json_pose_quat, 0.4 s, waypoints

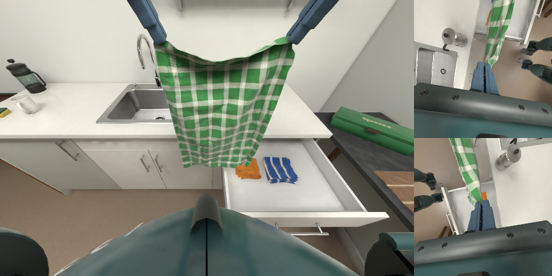R 415 -161 1376, 29 30 -91, 95 -1 30, 2. L 415 87 1376, 28 -30 -91, -95 0 -30, 2. Base. Head 0 46. Camera 110 0 1422, 70 0 -72, 0 -100 0
{"right": {"position": [0.415, -0.161, 1.376], "rotation": [0.000, 0.677, 0.704, 0.215], "gripper": 0.002}, "left": {"position": [0.415, 0.087, 1.376], "rotation": [0.001, -0.674, 0.709, -0.210], "gripper": 0.002}, "base": [0.000, 0.000, 0.000], "head": [-0.002, 0.799]}

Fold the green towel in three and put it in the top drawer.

{"right": {"rotation": [0.001, 0.677, 0.704, 0.216], "gripper": 0.000}, "left": {"rotation": [0.002, -0.673, 0.709, -0.210]}, "base": [-0.010, -0.071, 0.000]}
